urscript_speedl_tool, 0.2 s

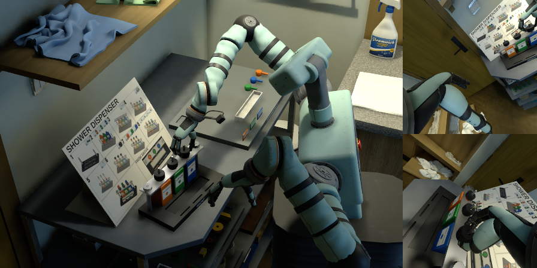R -78 1200 1457, 0 100 1, -83 1 -56, 27, tips 13 21 104, 20 59 105, 5 60 105. L 57 1014 1031, 0 100 0, 99 0 -15, 81, tips 13 10 103, 18 -89 104, 3 -90 105. Base. Camera 1329, -1 61 79, 100 2 0

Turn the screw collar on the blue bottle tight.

speedl(in_tool([0.002, 0.001, -0.001, -0.02, 0.03, 1.68]), a=5) # right
rq_move(219) # right
set_thumb([0.000, -0.012, 0.008]) # right
set_index([0.000, 0.000, 0.000]) # right
set_middle([0.000, 0.000, 0.000]) # right
speedl(in_tool([-0.004, 0.001, 0.001, 0.00, 0.00, 0.00]), a=5) # left
rq_move(0) # left
set_thumb([0.000, 0.000, 0.000]) # left
set_index([0.000, 0.000, 0.000]) # left
set_middle([0.000, 0.000, 0.000]) # left
set_base([0.000, 0.000, 0.00])
